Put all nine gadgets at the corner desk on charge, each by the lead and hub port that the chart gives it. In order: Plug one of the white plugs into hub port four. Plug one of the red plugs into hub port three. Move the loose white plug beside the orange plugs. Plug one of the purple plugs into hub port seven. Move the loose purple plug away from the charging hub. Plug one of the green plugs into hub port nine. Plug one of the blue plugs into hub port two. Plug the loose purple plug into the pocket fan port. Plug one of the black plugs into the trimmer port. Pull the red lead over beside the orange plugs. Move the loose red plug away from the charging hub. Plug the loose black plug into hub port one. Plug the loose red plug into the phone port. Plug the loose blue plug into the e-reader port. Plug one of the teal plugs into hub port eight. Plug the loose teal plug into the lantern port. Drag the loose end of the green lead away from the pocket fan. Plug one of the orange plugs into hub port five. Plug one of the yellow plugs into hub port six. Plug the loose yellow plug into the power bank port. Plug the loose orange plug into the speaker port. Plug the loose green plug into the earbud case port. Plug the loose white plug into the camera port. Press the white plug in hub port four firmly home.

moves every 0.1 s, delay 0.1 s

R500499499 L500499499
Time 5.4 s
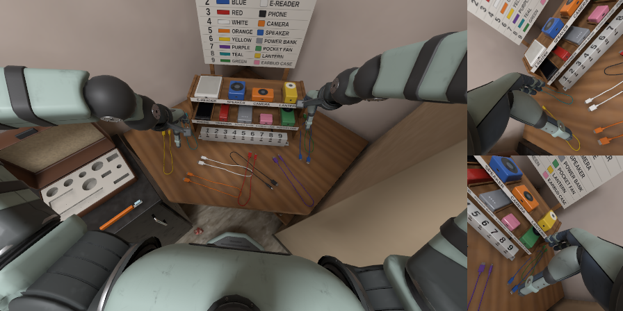C559 R558596345500600500509501600080t513490603i518589604m503590605r489590602e560505263 L459602334500600500491500400081t513510603i518411604m503411605r489410602e403527279 E505558

Lm500501500
Li498500500m500516499r500509501
Li497500500m500537488r500536496
R501500498 Li496500500m501548468r502554473
Li497500500m502537463r502546457
Li498500500m502518471r502523461
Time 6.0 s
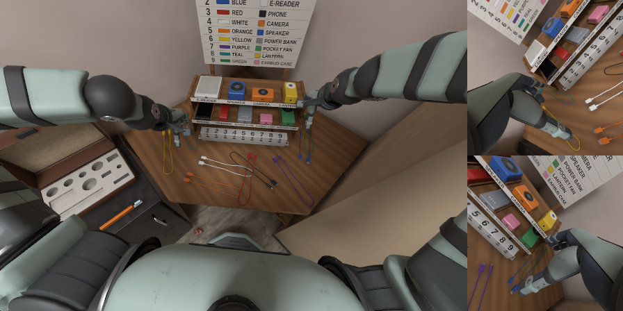C559 R558596345500600499509501600080t513490603i518589604m503590605r489590602e560505263 L458602334500600500491500400066t513510603i514411604m504454586r490455590e403527279 E505558

Lm501505487
Lm500502494r500501493
Lm500500496r500499495
L501510499501501504500t500497501i500504501
L502527501501503510500t500493501i500507501
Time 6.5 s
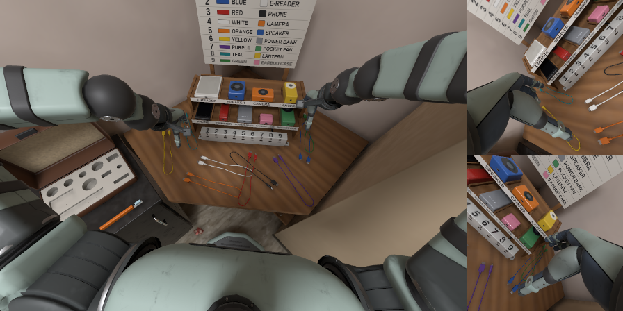C559 R558596345500600499509501600080t513490603i518589604m503590605r489590602e560505263 L458603334499600501491501400061t513511603i513411604m505464563r491467557e403527279 E505558

L503544504502505515500t500491499i500510497
L504554507503505518500t500489494i500510493
R501500500 L504560507503506520500t500489489i500510488e559522550
L504562506504506521500t500489488i500509489e565534549
L503562506504506521500t500490491i500509493
